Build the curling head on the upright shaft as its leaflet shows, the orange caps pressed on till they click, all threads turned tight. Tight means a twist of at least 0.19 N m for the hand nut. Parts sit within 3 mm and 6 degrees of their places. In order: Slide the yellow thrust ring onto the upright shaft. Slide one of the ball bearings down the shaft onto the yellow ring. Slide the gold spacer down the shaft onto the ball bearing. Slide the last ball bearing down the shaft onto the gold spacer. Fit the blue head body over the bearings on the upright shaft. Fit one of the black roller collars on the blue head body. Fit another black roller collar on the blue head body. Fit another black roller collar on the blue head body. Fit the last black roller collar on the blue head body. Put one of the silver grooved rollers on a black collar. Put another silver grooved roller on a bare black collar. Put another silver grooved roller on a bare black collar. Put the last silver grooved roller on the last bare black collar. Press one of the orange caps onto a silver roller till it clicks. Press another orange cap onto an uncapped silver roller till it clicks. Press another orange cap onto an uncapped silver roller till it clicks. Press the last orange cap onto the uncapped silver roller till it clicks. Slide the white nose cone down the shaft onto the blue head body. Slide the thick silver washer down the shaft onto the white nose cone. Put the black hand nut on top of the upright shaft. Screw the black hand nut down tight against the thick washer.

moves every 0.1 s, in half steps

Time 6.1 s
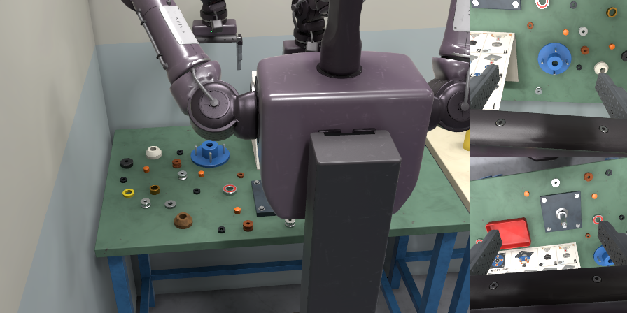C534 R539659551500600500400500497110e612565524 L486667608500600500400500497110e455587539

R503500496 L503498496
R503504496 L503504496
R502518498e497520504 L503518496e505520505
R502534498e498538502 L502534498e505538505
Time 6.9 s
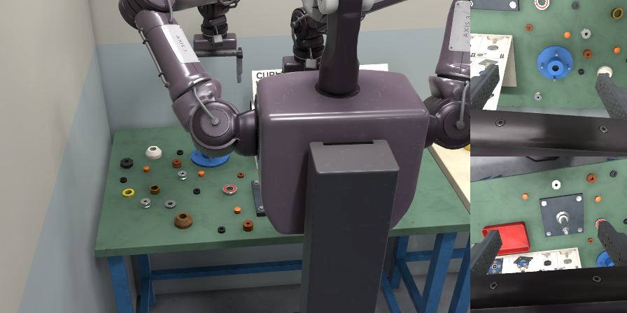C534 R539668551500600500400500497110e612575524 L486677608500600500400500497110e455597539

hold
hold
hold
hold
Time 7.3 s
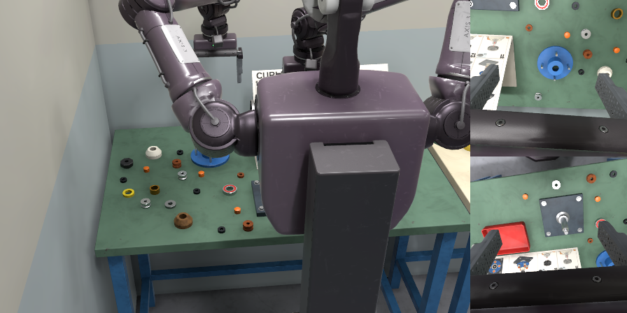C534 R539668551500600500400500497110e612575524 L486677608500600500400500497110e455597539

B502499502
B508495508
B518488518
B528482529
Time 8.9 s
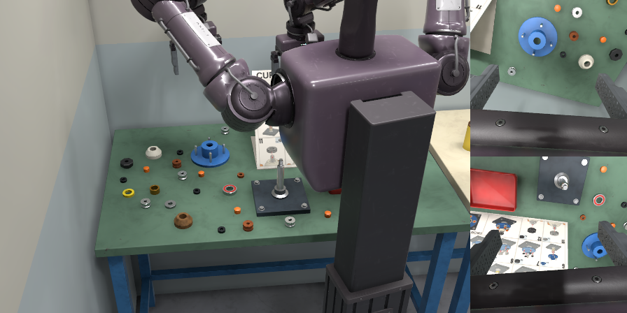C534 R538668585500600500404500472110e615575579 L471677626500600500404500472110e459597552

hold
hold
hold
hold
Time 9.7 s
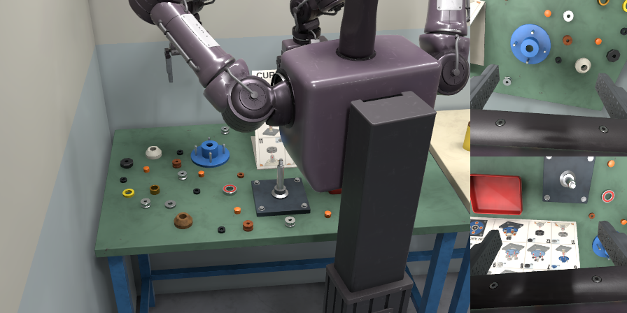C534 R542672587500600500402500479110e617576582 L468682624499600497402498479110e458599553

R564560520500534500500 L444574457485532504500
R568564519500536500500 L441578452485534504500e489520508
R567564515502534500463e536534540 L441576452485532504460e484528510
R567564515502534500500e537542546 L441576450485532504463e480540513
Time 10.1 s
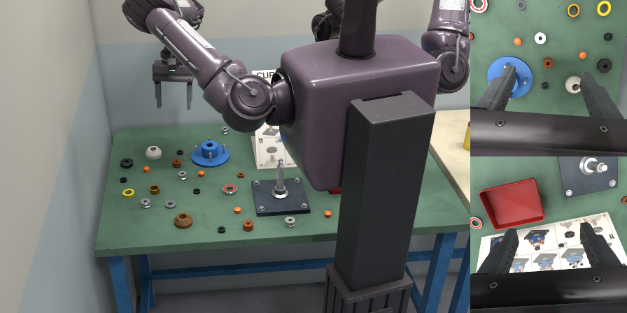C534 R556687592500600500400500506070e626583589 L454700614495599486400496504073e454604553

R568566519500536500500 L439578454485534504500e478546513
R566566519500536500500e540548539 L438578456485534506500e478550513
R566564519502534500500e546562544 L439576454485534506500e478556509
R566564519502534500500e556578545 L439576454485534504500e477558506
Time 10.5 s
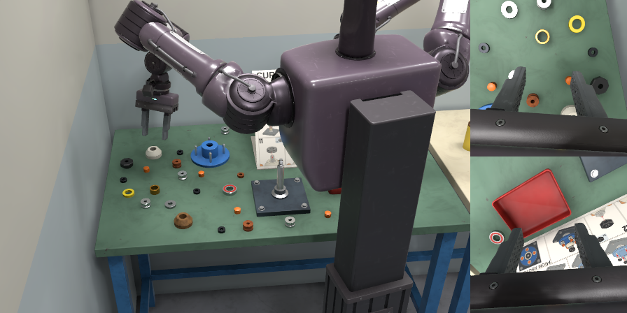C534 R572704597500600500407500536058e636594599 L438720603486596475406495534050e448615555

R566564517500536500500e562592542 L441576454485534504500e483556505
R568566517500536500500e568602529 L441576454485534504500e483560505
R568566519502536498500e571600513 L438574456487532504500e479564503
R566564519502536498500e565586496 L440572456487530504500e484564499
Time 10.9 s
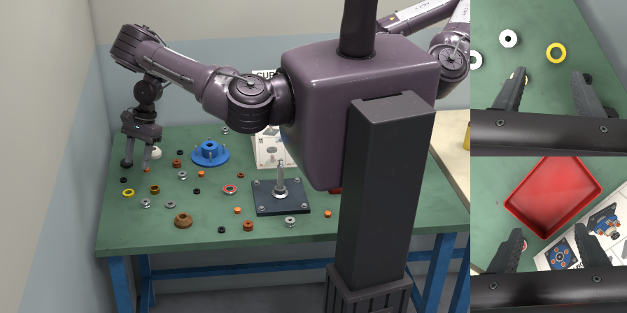C534 R587719601500600500420500560058e652616605 L424737593477592469418498557050e443628554

R566564519500534500500e566578482 L447566461489526504500e494556499
R566564519500534500500e563578472 L468554475493516503500e497546504
R566564519502536500500e556572464 L488542488e502540502
R566564519502536500500e554564456 L499522496
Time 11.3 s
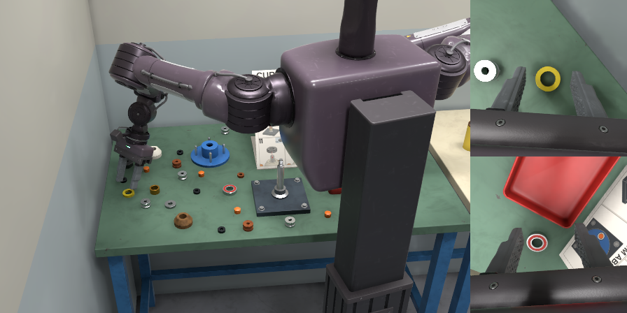C534 R601734606500600500440500580058e667633598 L418749589473590468424500565050e441639554

R564564518500534500500e548556453
R564564518500534500500e537544457
R560558518502532500500e528534462 L500498498e501502504
R547544512502524498500e516522474 Le500504502
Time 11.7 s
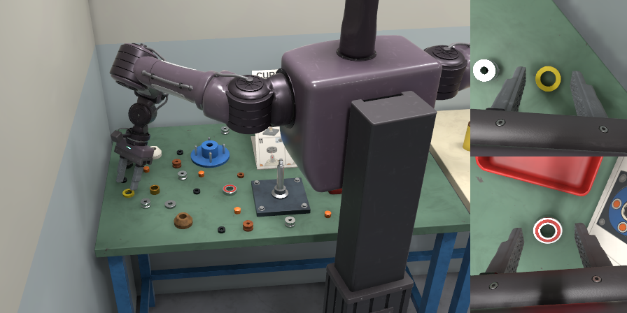C534 R614746610500600500459500591058e676643587 L418749589472591468424500565050e441639554

R531528507500516498500
R514514504500510500500
hold
hold
hold
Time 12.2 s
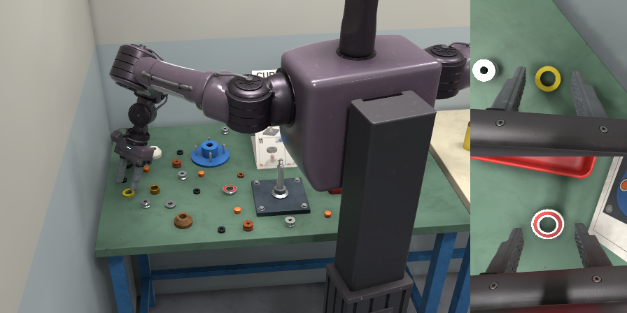C534 R618750611500600500467500594058e677645585 L418749589472591468424500565050e441640554

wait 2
R501498496 L501498496
hold
L501496496
hold
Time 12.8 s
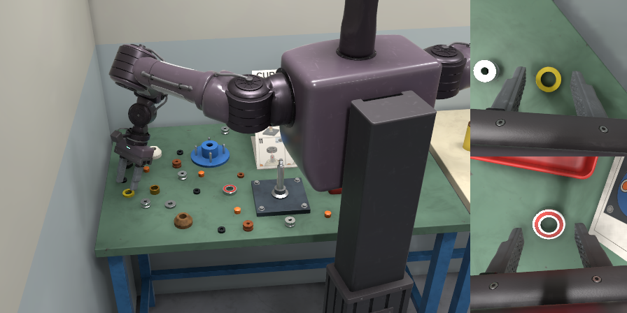C534 R618750611500600500467500594058e677645585 L418749589472591468424500565050e441640553

hold
hold
L502518500
L502534502
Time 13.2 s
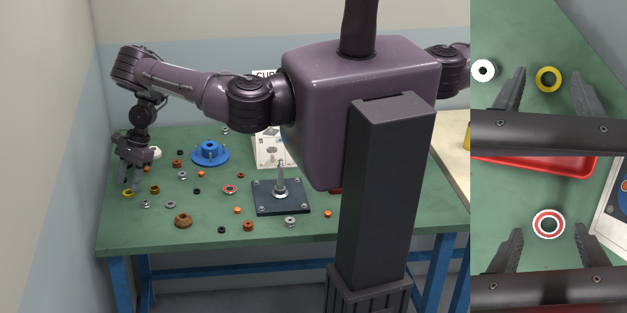C534 R618750611500600500467500594058e677645585 L418752589472591468424500565050e441641554

L500534500e508532511
L500526500502500500494e503528507
L500514498e503516507
L502504498e503506505
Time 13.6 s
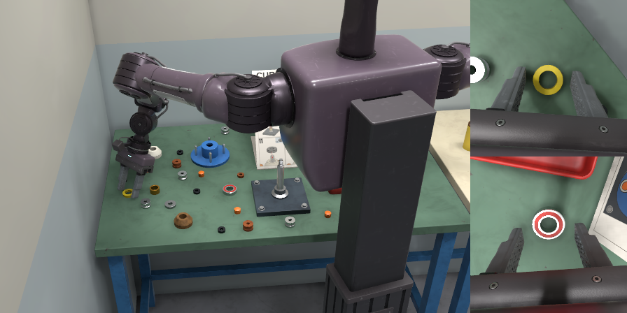C534 R618750611500600500467500594058e677645585 L418757589472591468424500565050e442646555

L502500498e503506507
L501500496500500500494
hold
L500500498500500500494
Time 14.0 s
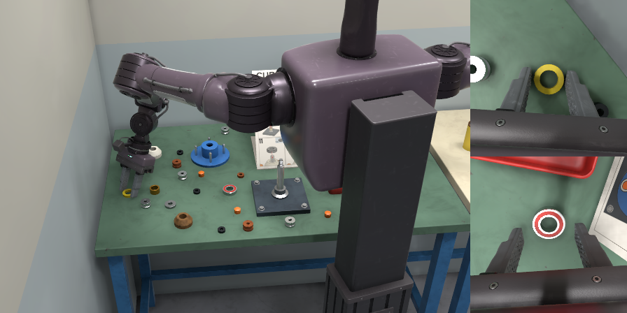C534 R618750611500600500467500594058e677645585 L418757589472591468424500565033e442646555

hold
L500500498500500500494
hold
L500500498500500500494
L500496498
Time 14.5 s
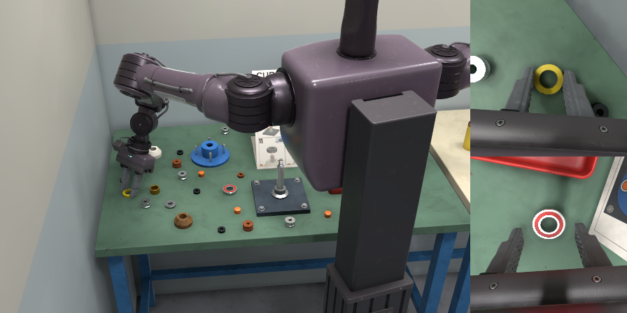C534 R618750611500600500467500594058e677645585 L418757589472591468424500565032e442646555

L505480497
L515462496
L541460494
L568466491
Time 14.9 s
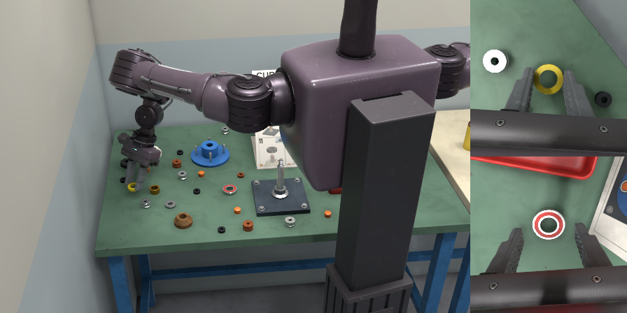C534 R618750611500600500467500594058e677645585 L424750589472591468424500565032e440642553

L589468490
L599466492e508480511
L603466492e515476523
L603466490e525464534
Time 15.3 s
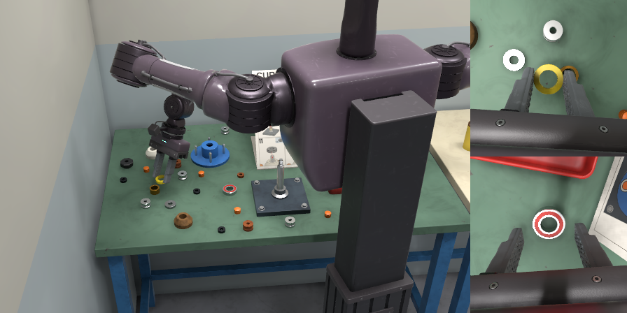C534 R618750611500600500467500594058e677645585 L446742587472591469424499565032e441638554

L603466488e536452542
L603466488e538456541
L603464490e546458544
L601466490e552458545
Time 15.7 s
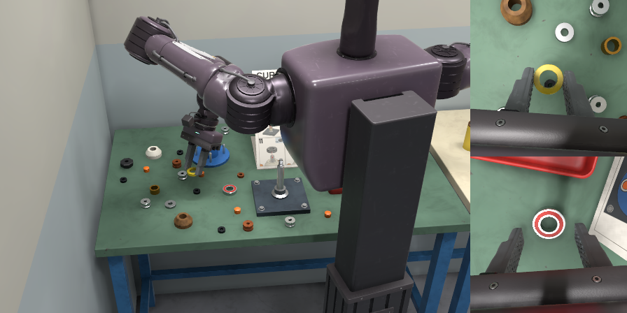C534 R618750611500600500467500594058e677645585 L469735585472591468424499565032e450627563

L601468490e558458544
L603466490e558466542
L603466490e565466539
L601468488e567468535
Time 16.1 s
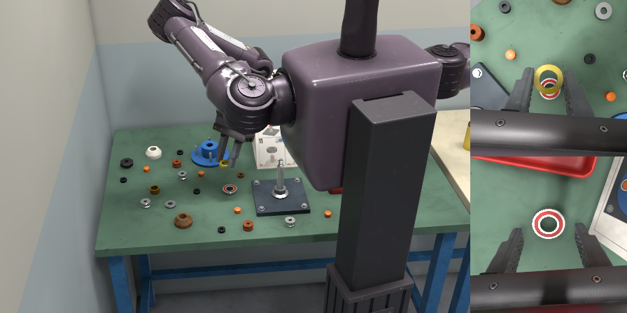C534 R618750611500600500467500594058e677645585 L492728583472591468424499565032e463618572

L601466488e572464530
L601466490e571474528
L601468490e573476524
L597468489e576474518
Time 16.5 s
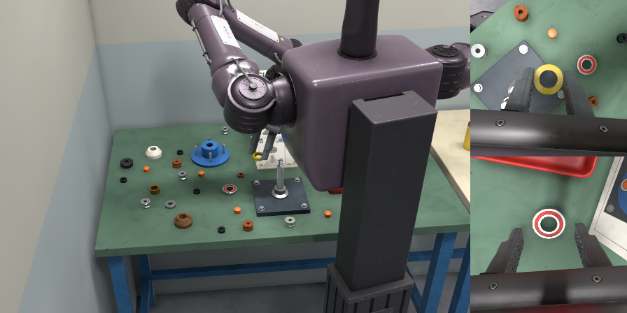C534 R618750611500600500467500594058e677645585 L515720581472591468424499565032e479612578

L584472491e563484514
L566480492
L539498494
L515514496
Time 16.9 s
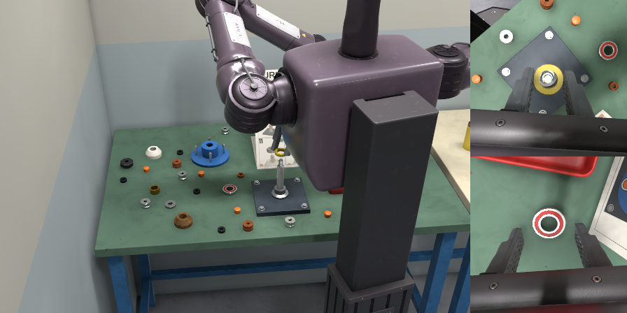C534 R618750611500600500467500594058e677645585 L528718580472591468424500565032e490610580

L503512496
hold
hold
hold
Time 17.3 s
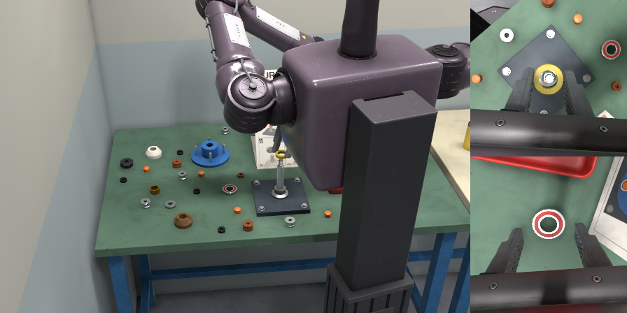C534 R618750611500600500467500594058e677645585 L528719580473591468424500565032e490612581

hold
L498500500
L496500499
hold
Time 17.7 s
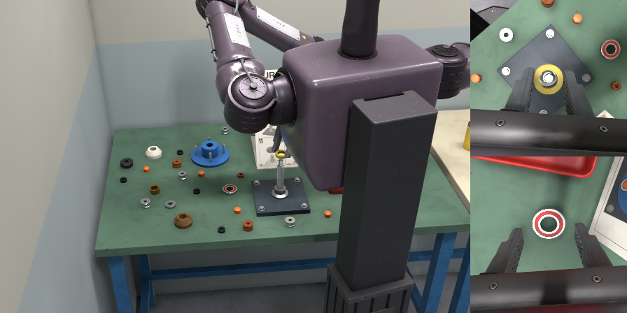C534 R618750611500600500467500594058e677645585 L528719580473591468424500565032e490612581

hold
hold
R498512498 L498518498
R496526497 L496536499
R496526497 L496542499
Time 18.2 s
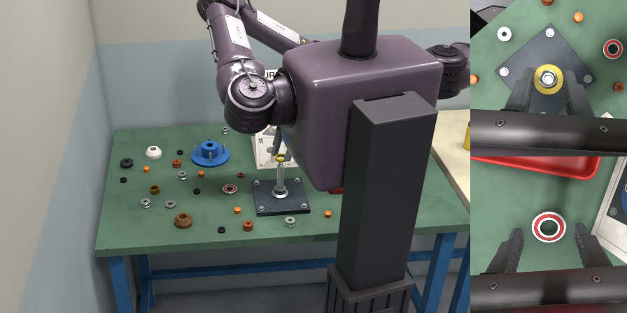C534 R618753611500600500467500594058e676645587 L528723580472591468424500565032e491614583

R498520498502500500494 L498544500
R499512496 L501548496
R499504496500500500500 L499552496e518532513
L498560498e520536513
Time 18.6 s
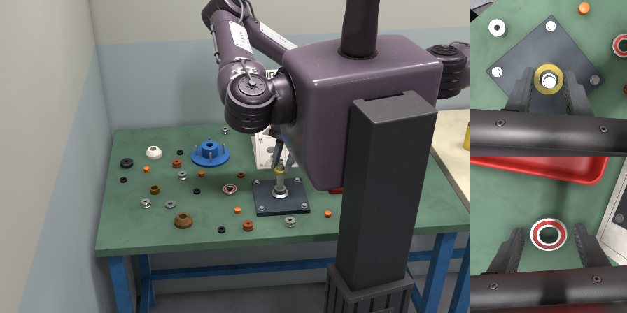C534 R618756610500600500467500594051e676646588 L528734581472591468424500565032e493621586

R500498498500500500494 L498562498
L498552498
R498498498500500500494 L498538498e503538509
L498520498
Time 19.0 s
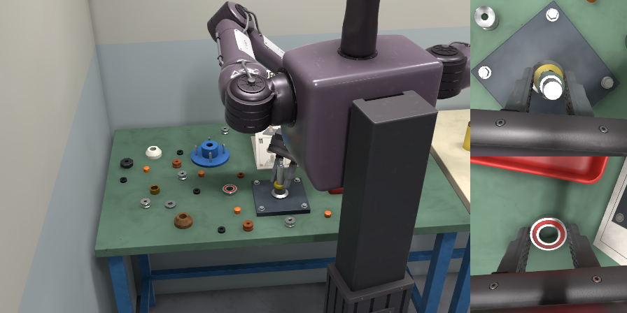C534 R618756611500600500467500594042e676646588 L528745581472591468424500565032e496630588

R498498498500500500494
L498500498
R498498498500500500494
L498498498500500500511
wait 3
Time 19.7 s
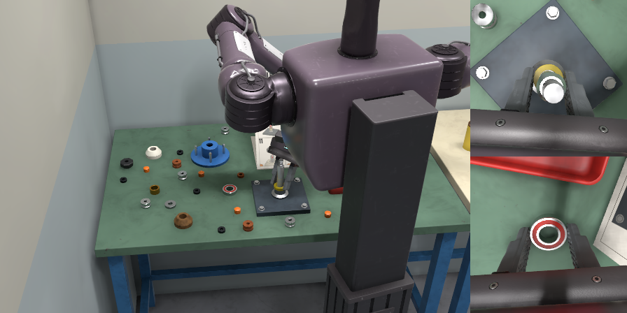C534 R617756610500600500467500594041e675646588 L528747581473591468424500565032e495631588

hold
hold
hold
hold
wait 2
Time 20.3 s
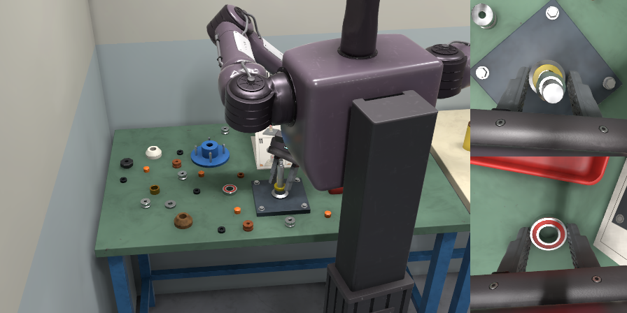C534 R617756610500600500467500594041e675646588 L528747581473591468424500565043e495631588

R500498498 L498494498
L499470496
L499440496
L500414498
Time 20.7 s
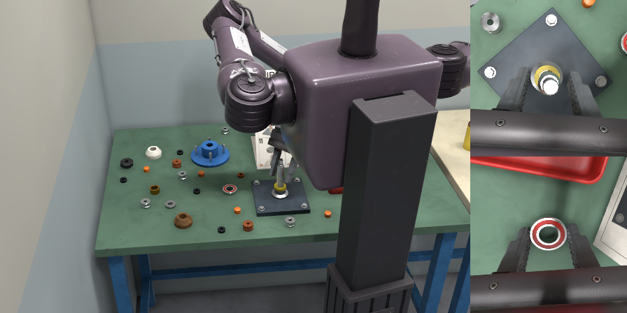C534 R618756611500600500467500594041e676646588 L528737581473591468424500565043e493627587

L498400498e481432477
L494396497e482428471
L488404498500500500515e488418462
L469428505507496497500e467430456
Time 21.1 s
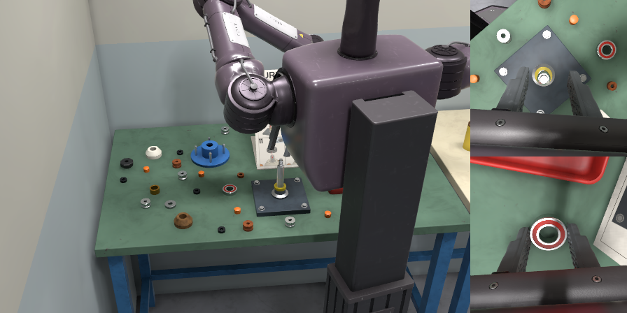C534 R618756611500600500467500594041e676646588 L526716581473591470424499565043e489610580

L448458510513490492500e432458455
L424492516516486486500e407484451
L410520520521486485500e399504447
L418552517523484485500e402528456
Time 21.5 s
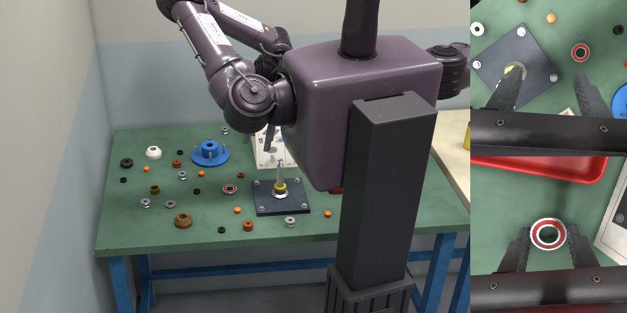C534 R617756611500600500467500594041e676646588 L509716585485597481417499556058e469605568

L435574516523484485500e404566466
L443586515525484486500e399598461
L447588516525484486500e407610451
L451590512518488489500e429610452
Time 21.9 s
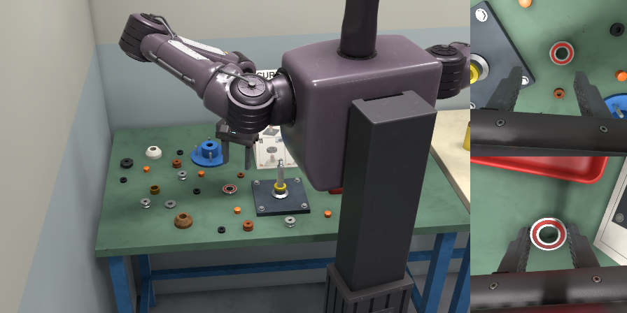C534 R618756611500600500467500594041e676646588 L497736589498600496411500545058e447624559

L460590508511494494500e451602462
L477572502507498497500e479570482
L492550499
L502526500
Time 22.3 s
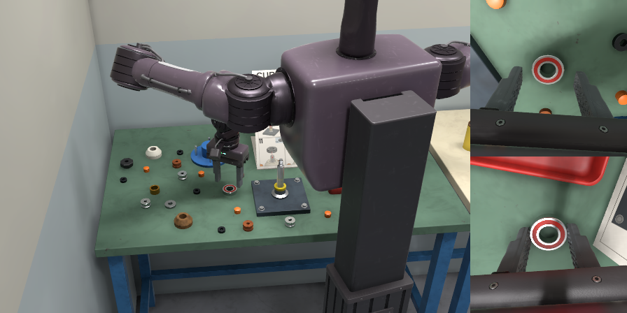C534 R617756610500600500467500594041e676646588 L492749590500600500410500544058e441640554

hold
hold
hold
L498514500e500518502
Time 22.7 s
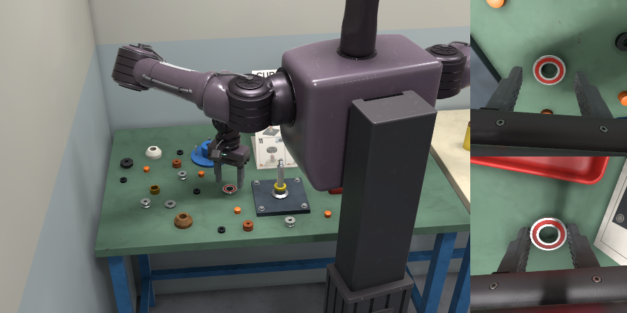C534 R618756610500600500467500594041e676646588 L492751590500600500410500544058e441640554

Re495502503 L500526502e502532502
L500526502e503526505
L500518500500500500494e501514504
L500510498
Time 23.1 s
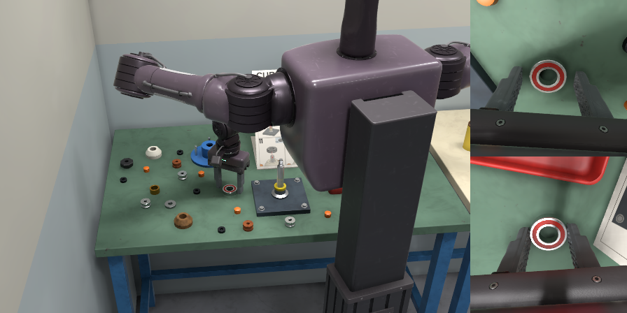C534 R618756611500600500467500594041e676646587 L492756591500600500410500544058e442645555

L500504498
hold
L498500498502500500494
hold
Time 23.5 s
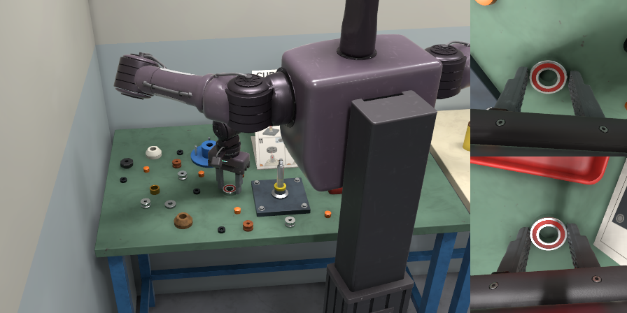C534 R618756610500600500467500594041e676646588 L492756591500600501410500544046e442646555

L500500498500500500494
hold
L500498498500500500494
hold
L498498498500500500494
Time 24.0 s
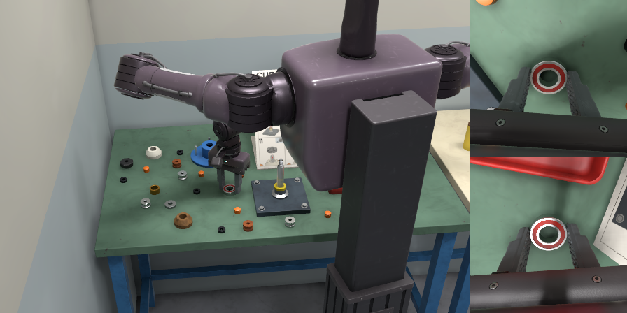C534 R618756611500600500467500594041e676646588 L493756591500600500410500544041e442646555

L498494498
L498472498
L503444496
L511420494
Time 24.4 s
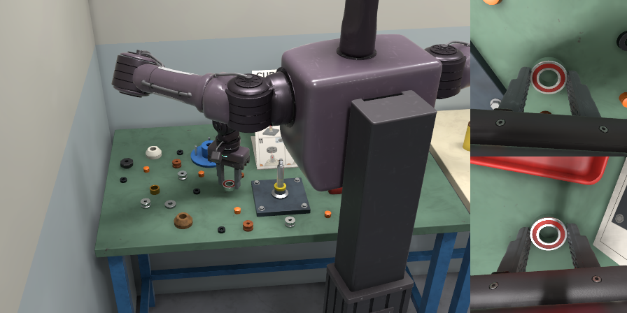C534 R618756611500600500467500594041e676646588 L493750591500600500410500544041e441643553

L524410492e500456498
L543418487500512500500e512458514
L558432481500524500500e522466528
L566440480500532500500
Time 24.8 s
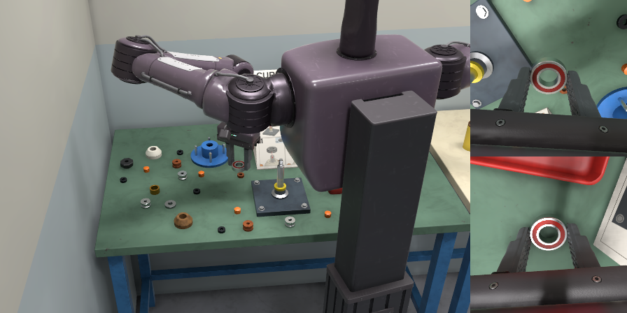C534 R618756610500600500467500594041e676646588 L501732588500600501415500552041e442634555

L568446481498534500500
L568448479498534500500e548448544
L568448479500536500500e552440541
L566450478500534500500e551450535
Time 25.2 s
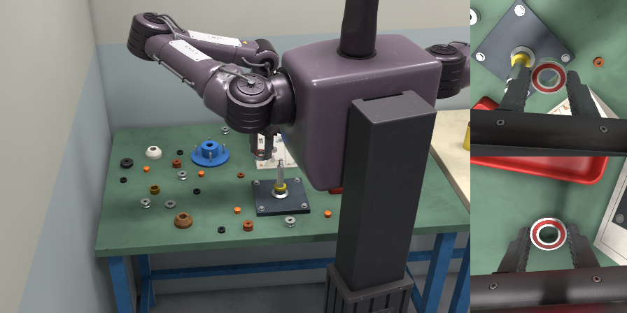C534 R618756611500600500467500594041e676646588 L517720584500600500432500573041e452624564

L560456479500530500500e550446526
L545474485500518500500e541460521
L530494489500508498500e528490517
L515516492e516508515
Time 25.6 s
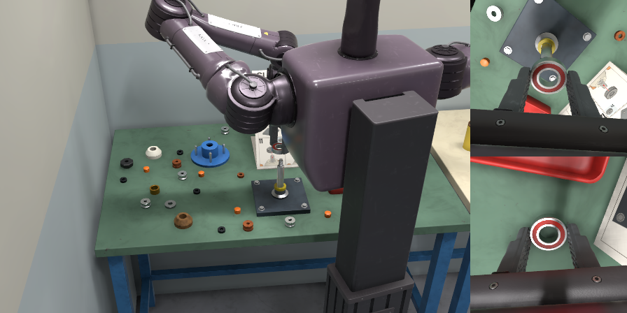C534 R618756610500600500467500594041e676646588 L527714581499600500443499582041e461616569

L505528497e510516514
L500520498e505512509
L498506498500500500500e501506504
hold
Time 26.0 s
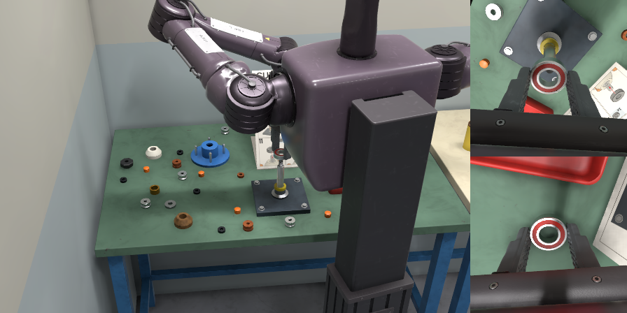C534 R618756611500600500467500594041e676646588 L528719581500600500444500583041e462618571

hold
L498516498
L498532500
L498538500
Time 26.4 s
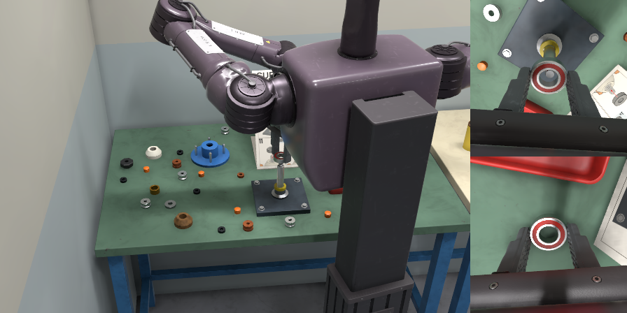C534 R618756610500600500467500594041e676646588 L528723581500600500444500583041e463621573

L498540500
L498544498
L499546496
L498552498
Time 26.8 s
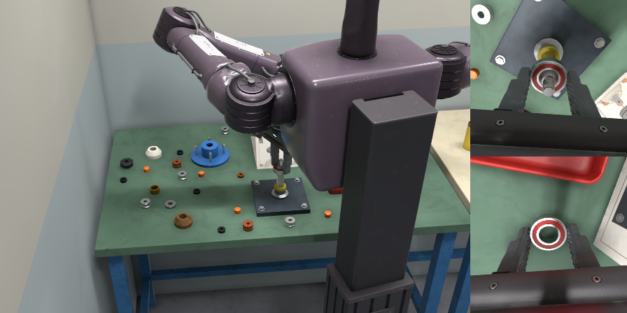C534 R618756611500600500467500594041e676646588 L528733581500600500444500583041e464628576

L498558498e510534514
L498548498e514526512
L498534498
L498518498
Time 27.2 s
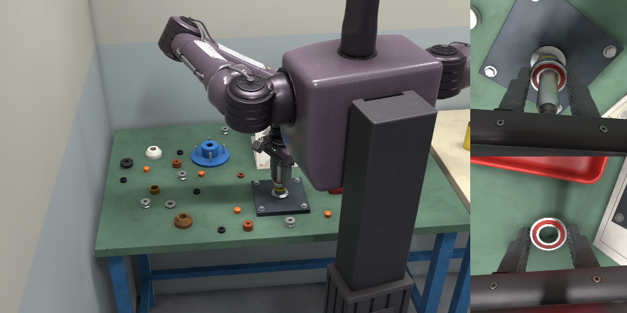C534 R618756611500600500467500594041e676646588 L528744582500600500444500583041e467634578

hold
R498498498
hold
L498498498500500500510
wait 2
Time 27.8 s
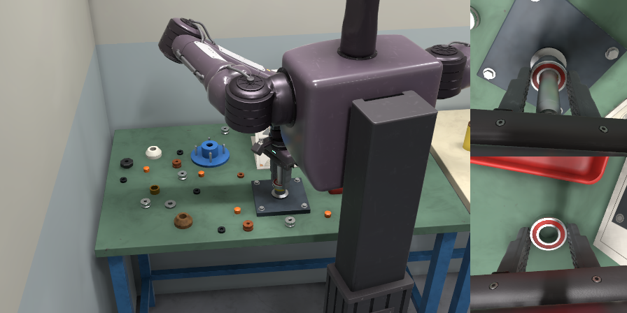C534 R618756611500600500467500594041e676646588 L528744581500600500444500583041e466635578

hold
hold
hold
L501494496
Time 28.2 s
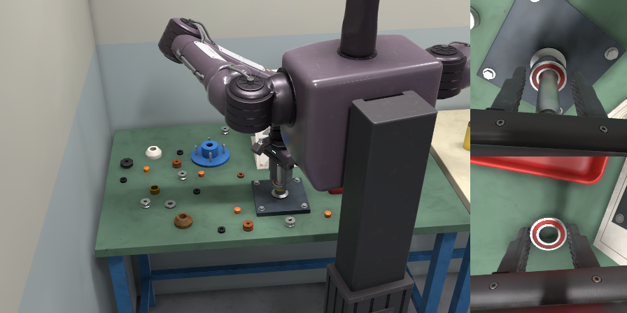C534 R618756611500600500467500594041e676646588 L528744581500600500444500583051e466634578

L501470496
L498442498
L498418498
L496406497e486440473
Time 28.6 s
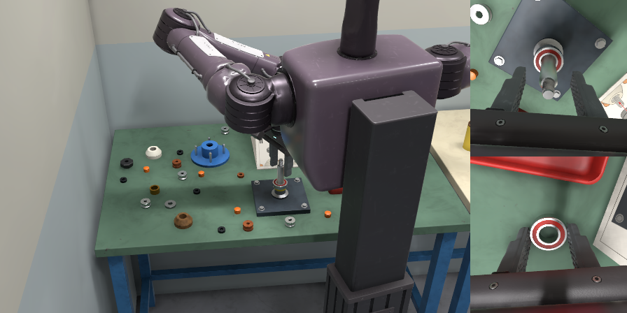C534 R618756611500600500467500594041e676646588 L528730581500600500444500583051e464627576

L488416498e481444469
L474438500500500500494
L451472502
L430500505
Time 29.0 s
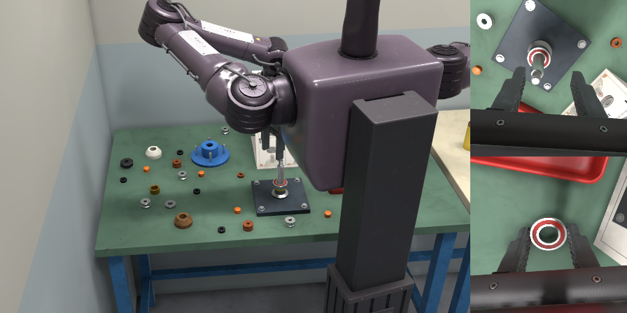C534 R618756611500600500467500594041e676646588 L523719582500600501444499583051e457619567

L414522506
L405532509e443518440
L403536509e449520439
L403536509e453526438
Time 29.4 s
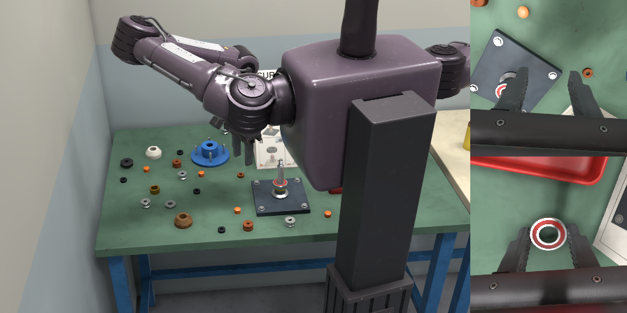C534 R617756611500600500467500594041e676646588 L500727585500600500444500583045e444623553

L404536507e456540436
L403534509e458546434
L401536508e467548440
L403536509e478536450
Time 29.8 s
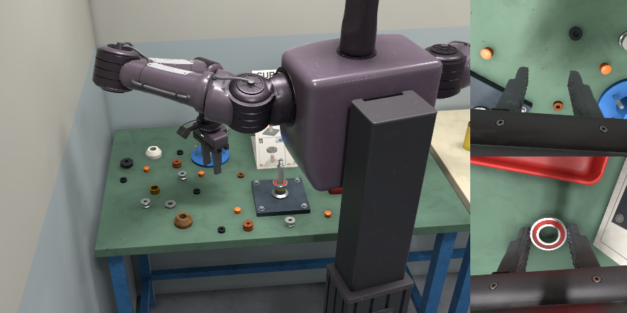C534 R617756611500600500467500594041e676646588 L481734587500600500444500583045e434633538

L403536509e485532457
L403534509e488532462
L403534509e492524472
L405536509e493524479
